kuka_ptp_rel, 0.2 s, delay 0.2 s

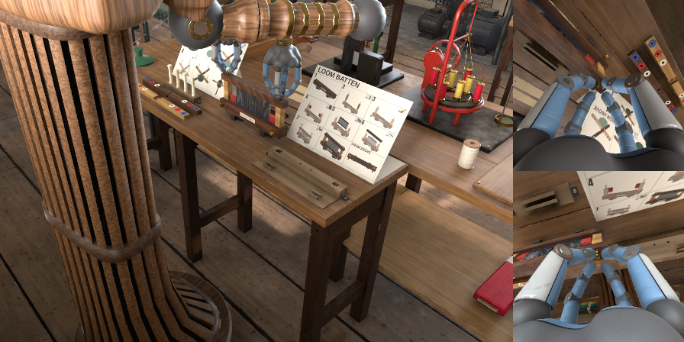R joints 36 86 -104 106 82 -78 -130, 634 -100 1068, -1 -1 -100, -93 -37 1, 24, tips 0 -21 179, 21 0 179, 0 22 179, -21 0 179. L joints 40 97 -114 101 93 -65 50, 684 207 1067, 0 0 -100, -99 15 0, 24, tips 0 22 178, 22 0 179, 0 -22 178, -22 0 179. Torso joints 509. Base. Camera -672 -1019 1821, 64 51 -57, 63 -78 1

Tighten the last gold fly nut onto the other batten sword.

R: PTP_REL {A1 0.16, A2 -0.22, A3 -0.18, A4 0.19, A5 -0.51, A6 0.30, A7 -0.04}
R: GRIP(23.5)
L: PTP_REL {A1 -0.07, A2 -0.24, A3 -0.12, A4 -0.13, A5 -0.23, A6 0.09, A7 0.04}
L: GRIP(24.2)
